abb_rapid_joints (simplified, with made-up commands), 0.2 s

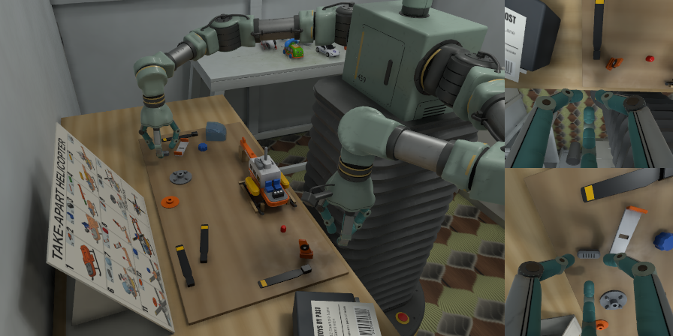R joints 84 32 -97 62 -119 94 46, 619 -272 46, 0 0 -100, -71 70 0, 50, tips 0 -33 146, 29 17 147, -28 17 146. L joints 99 65 -104 135 -123 100 -21, 350 292 124, 0 0 -100, 52 -86 0, 23, tips 0 19 147, 17 -10 147, -17 -9 146. Torso joints 352. Base. Camera 734 745 686, -31 -75 -58, -93 37 2
T_ROB_R: MoveAbsJ [84.0,31.7,-96.6,61.6,-118.5,94.4,46.2], v10, fine, tool0;
T_ROB_R: g_MoveTo 49.8;
T_ROB_R: Set_thumb [0.0,-32.9,146.4];
T_ROB_R: Set_index [28.7,16.6,146.7];
T_ROB_R: Set_middle [-28.1,16.6,146.4];
T_ROB_L: MoveAbsJ [98.8,65.5,-104.1,134.8,-123.0,100.2,-20.8], v10, fine, tool0;
T_ROB_L: g_MoveTo 22.5;
T_ROB_L: Set_thumb [0.0,19.5,146.9];
T_ROB_L: Set_index [16.5,-9.6,146.5];
T_ROB_L: Set_middle [-16.8,-9.4,146.5];
Set_torso [352.0];
Set_base [0.0,0.0,0.0];

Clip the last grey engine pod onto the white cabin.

T_ROB_R: MoveAbsJ [82.2,31.1,-96.4,60.2,-118.6,92.7,46.5], v80, fine, tool0;
T_ROB_R: g_MoveTo 49.6;
T_ROB_R: Set_thumb [0.0,-33.0,146.4];
T_ROB_R: Set_index [28.3,16.2,146.1];
T_ROB_R: Set_middle [-28.4,16.7,146.5];
T_ROB_L: g_MoveTo 22.7;
T_ROB_L: Set_thumb [0.0,19.1,147.2];
T_ROB_L: Set_index [16.7,-9.5,146.8];
T_ROB_L: Set_middle [-17.2,-9.4,146.9];
Set_base [0.1,0.1,0.0];
